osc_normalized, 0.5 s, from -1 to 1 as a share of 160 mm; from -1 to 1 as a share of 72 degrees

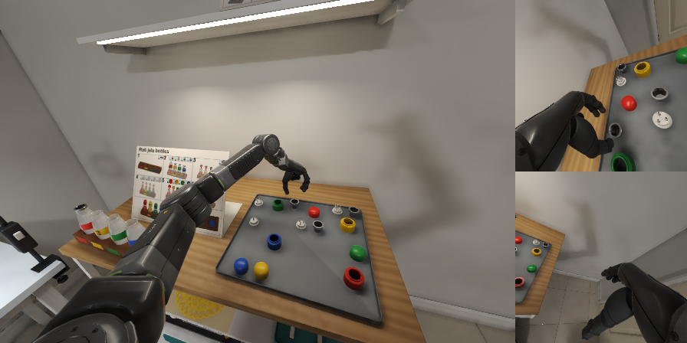R 448 -157 408, 0 0 -100, 100 0 0, 96, tips 15 -12 123, 21 106 124, 4 106 125, -13 107 122, -28 104 102. L 649 344 92, -1 0 -100, -83 56 1, 50, tips 15 -14 124, 24 -79 126, 6 -80 126, -10 -40 66, -22 -39 59. Base. Camera 126 60 509, 65 58 -49, 63 -77 -7

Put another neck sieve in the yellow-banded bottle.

[0.000, 0.000, 0.000, 0.000, 0.000, 0.000, -1.00, 0.000, 0.000, 0.000, 0.000, 0.000, 0.000, 0.000, 0.000, 0.000, 0.000, 0.000, 0.000, 0.000, 0.000, 0.000, -0.001, 0.000, -0.042, 0.000, 0.000, 0.000, -0.05, 0.000, 0.000, 0.000, 0.000, 0.000, 0.000, 0.000, 0.000, 0.000, 0.000, 0.000, 0.000, 0.000, 0.000, 0.000, 0.000, 0.000, 0.000]
